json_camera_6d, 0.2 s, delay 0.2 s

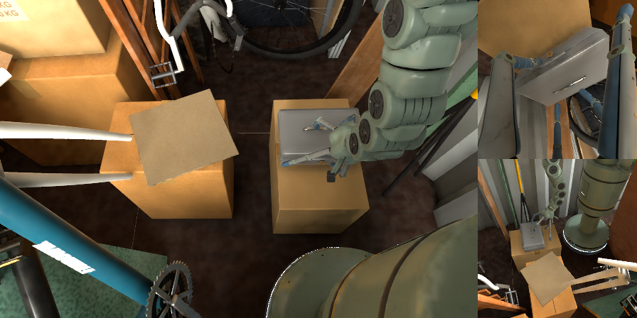R 258 -43 824, 3 -4 100, -10 -99 -4, 103, tips 0 -58 191, 137 -44 167, 34 47 191, -34 47 191, -137 -44 167. Camera 1162, -4 -45 -89
{"arm": {"position": [0.258, -0.043, 0.824], "rotation": [-0.995, 0.095, 0.035, -0.096, -0.995, -0.040], "gripper": 0.103, "thumb": [0.000, -0.058, 0.191], "index": [0.137, -0.044, 0.167], "middle": [0.034, 0.047, 0.191], "ring": [-0.034, 0.047, 0.191], "little": [-0.137, -0.044, 0.167]}}

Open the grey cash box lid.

{"arm": {"position": [0.260, -0.041, 0.864], "rotation": [-0.994, 0.097, 0.044, -0.101, -0.989, -0.106], "gripper": 0.103, "thumb": [0.000, -0.058, 0.191], "index": [0.139, -0.046, 0.165], "middle": [0.034, 0.047, 0.191], "ring": [-0.034, 0.047, 0.191], "little": [-0.139, -0.045, 0.165]}}
